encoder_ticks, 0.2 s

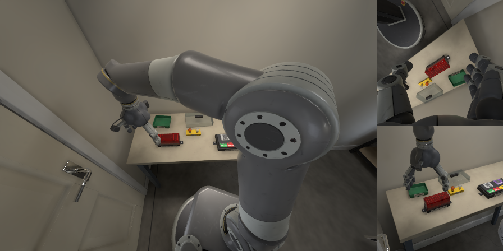R joints -45 17 27 94 -32 84 -24, 262 482 244, 0 0 -100, 29 96 0, 134, tips 0 -80 176, 30 77 178, 0 77 178, -30 77 178. Torso joints 687. Base. Camera 11 181 729, 58 20 -79, 32 -95 0
1537,2238,2359,3122,1679,3007,1776,134,0,-80,176,30,77,178,0,77,178,-30,77,178,687,0,0,2048

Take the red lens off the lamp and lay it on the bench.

1547,2251,2323,3147,1700,2956,1919,118,0,-73,176,30,66,178,0,66,178,-30,66,178,687,0,0,2048
